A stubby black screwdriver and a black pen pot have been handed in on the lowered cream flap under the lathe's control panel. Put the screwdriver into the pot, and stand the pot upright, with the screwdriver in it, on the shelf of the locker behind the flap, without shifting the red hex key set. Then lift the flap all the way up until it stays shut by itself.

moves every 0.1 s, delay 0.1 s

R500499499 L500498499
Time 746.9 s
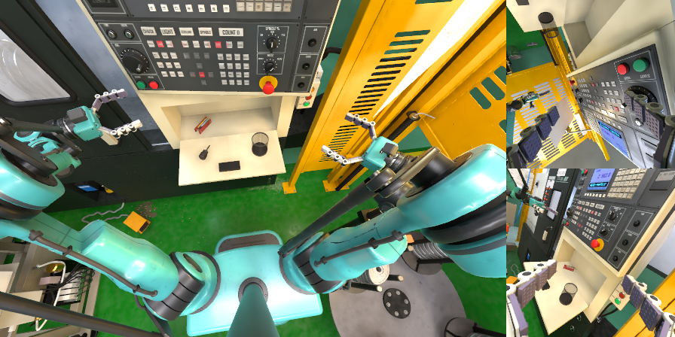C563 R563623343424507564561478576116e556548263 L408618362584507554447486584116e421560271

L502503499498499501500
L505511500496497502492
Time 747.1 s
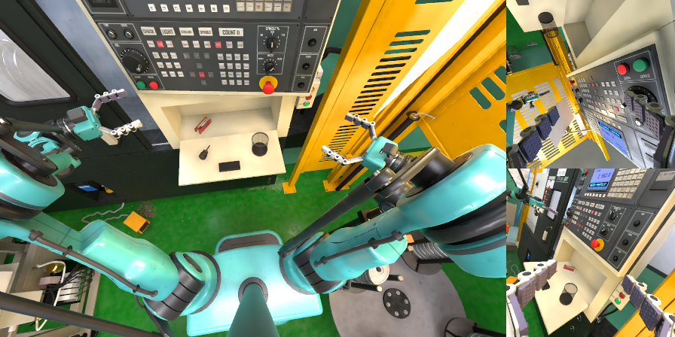C563 R563623343424507564561478576116e556548263 L408618362584507554447486584116e421560271

L509524501492495504500
L513535502488493505494
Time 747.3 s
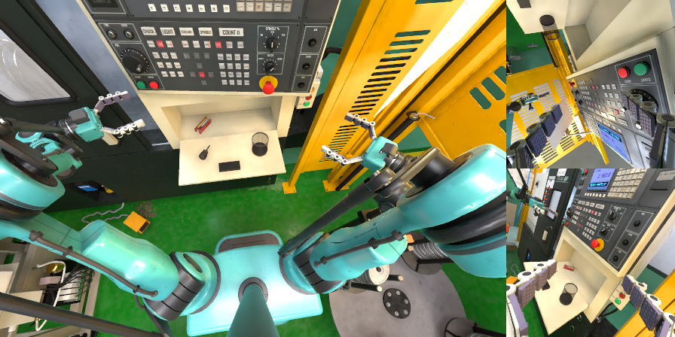C563 R563623343424507564561478576116e556548263 L409620363583509555446488583108e421560271

L515545503484491507500
L516550503482490508494
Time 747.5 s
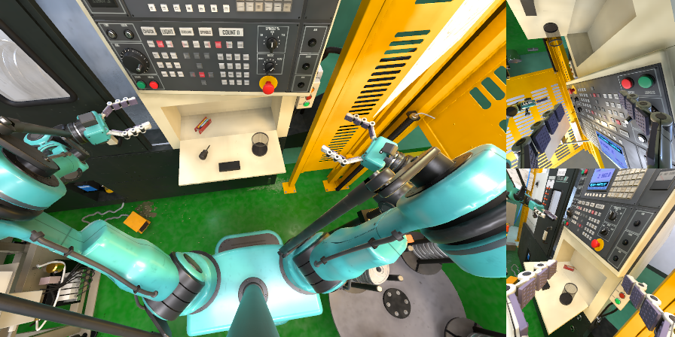C563 R563623343424507564561478576116e556548263 L410625363581514557444491582102e422559271

L517553503482489509500
L517553503482489509495
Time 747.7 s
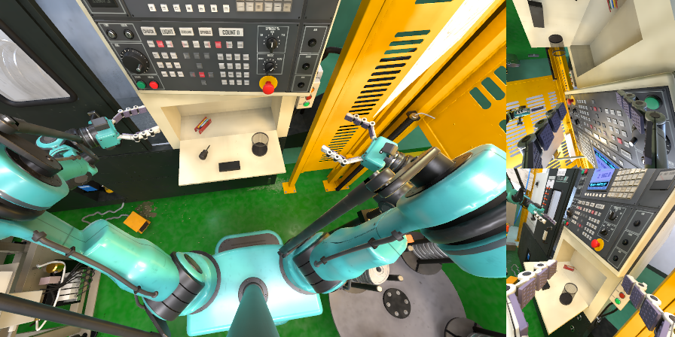C563 R563623343424507564561478576116e556548263 L413634364577523560439497579095e424559271

L517553503481489509500
L517553503481489509494
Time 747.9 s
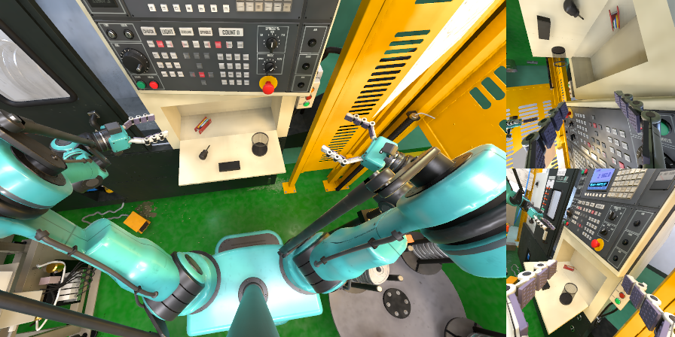C563 R563623343424507564561478576116e556548263 L417646365570536562433504574090e425558272

L517553503481489509500
L516553503481489509494
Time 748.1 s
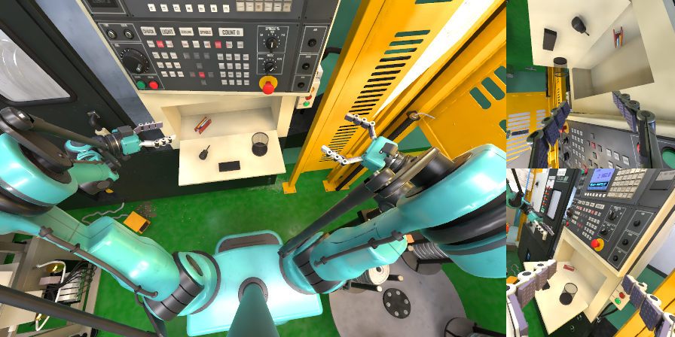C563 R562623343424507564561478576116e556548263 L420655366564546561428508569084e426558273

L516553503481489509500
L516553503481489509495
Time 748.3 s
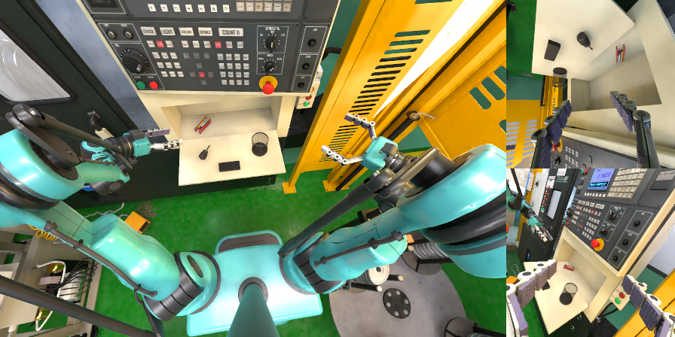C563 R562623343424507564561478576116e556548263 L422665366558555560423512563077e428559275

L517553503481489509500
L517552502481489509495
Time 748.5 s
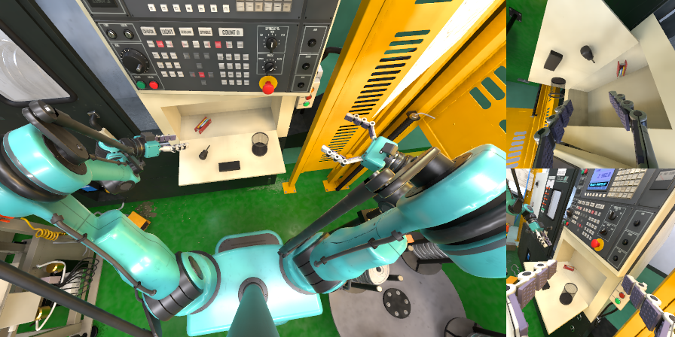C563 R562623343424507564561478576116e556548263 L425672367553562557420515558072e429560278

L516550502482489509500
L515547502483490508497
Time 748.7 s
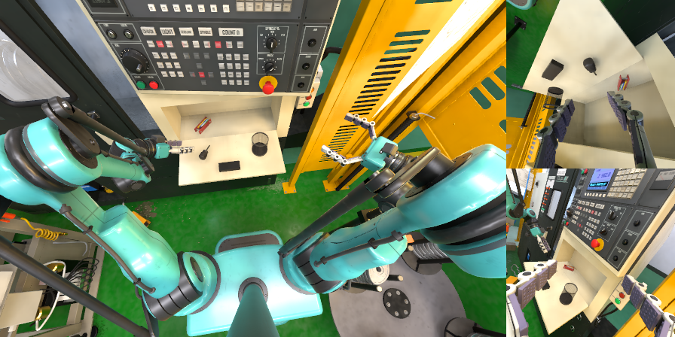C563 R562623343424507564561478576116e556548262 L428684368544573552415517549067e430562283

L513541501485491507500
L511534501487493506500
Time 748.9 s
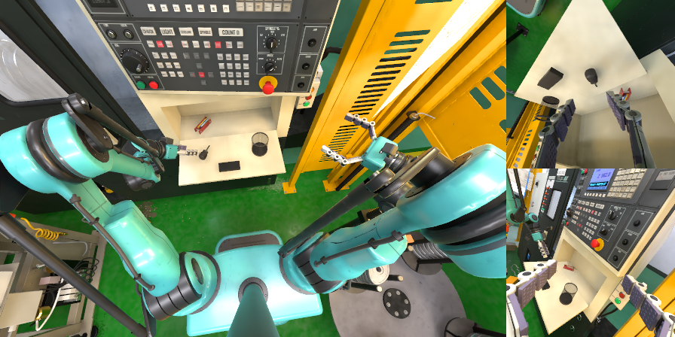C563 R562623343424507564561478576116e556548262 L431692368538580547411518542063e431564288

L508525500491495504500
R500498498 L505517500493496503500
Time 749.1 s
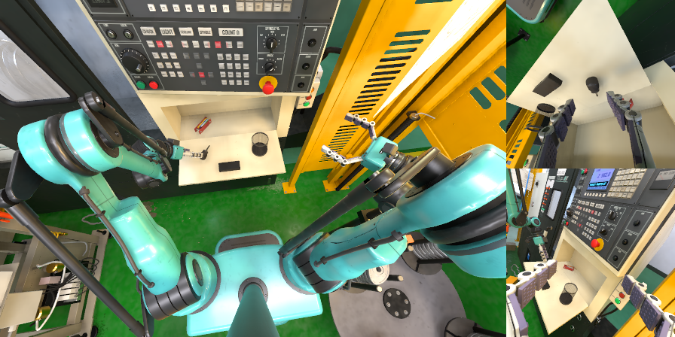C563 R562623343424507564561478576116e556548262 L433698369533584542409518537063e433567292

L503509499
L501504499
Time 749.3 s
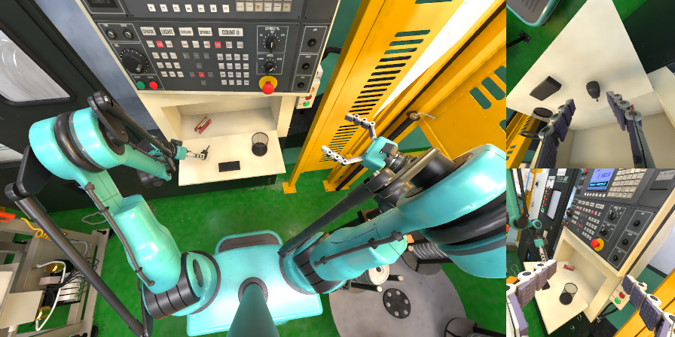C563 R563623343424507564561478576116e556548262 L433701369531586540408517534063e433568294

hold
hold
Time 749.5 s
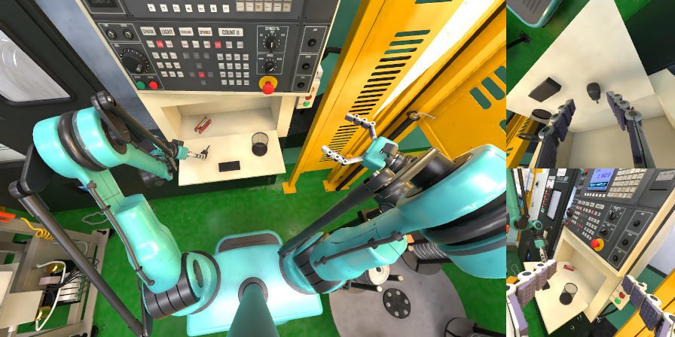C563 R563623343424507564561478576116e556548262 L434702369531587539407517534063e434569295

hold
L500498499
hold
L500497499
L500497498
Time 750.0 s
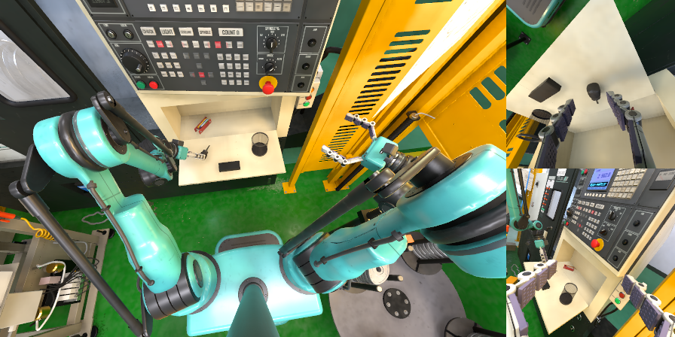C563 R563623343424507564561478576116e556548262 L434702369531587539407517534063e434569295

hold
hold
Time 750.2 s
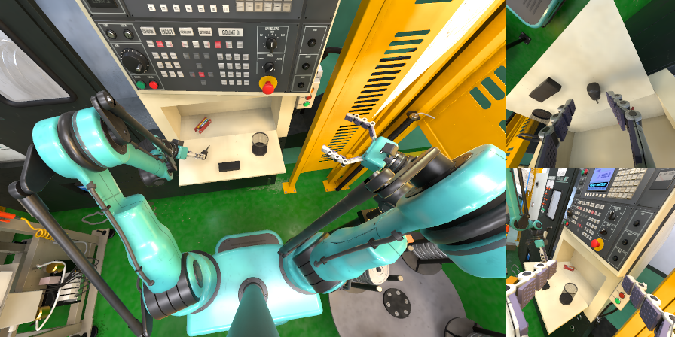C563 R563623343424507564561478576116e556548262 L434702369531587539407517534063e434569295

L500498499
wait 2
L501508507
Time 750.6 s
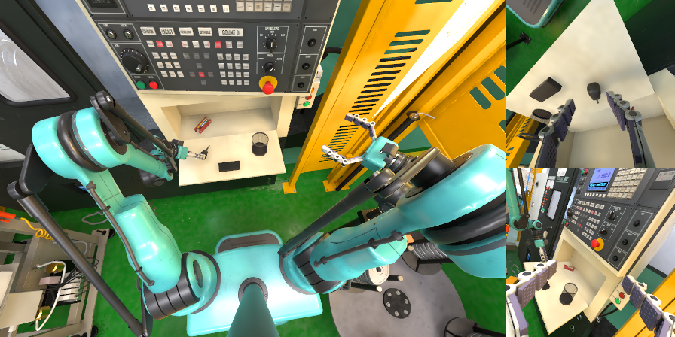C563 R563623343424507564561478576116e556548262 L434701369531587539407517534063e434568295

L502518514500500500495
L503525518
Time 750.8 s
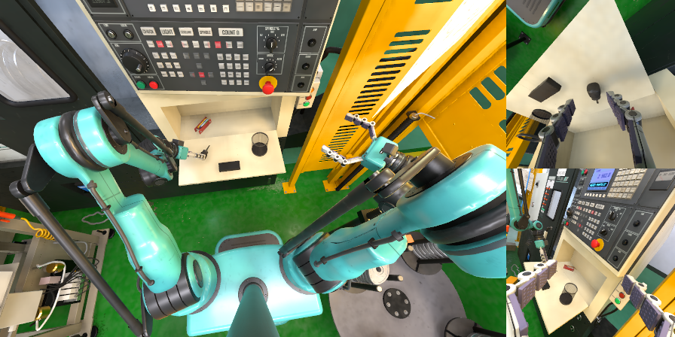C563 R562623343424507564561478576116e556548263 L434703370531587539407517534063e434569296

L505526517499500500491
L506522512
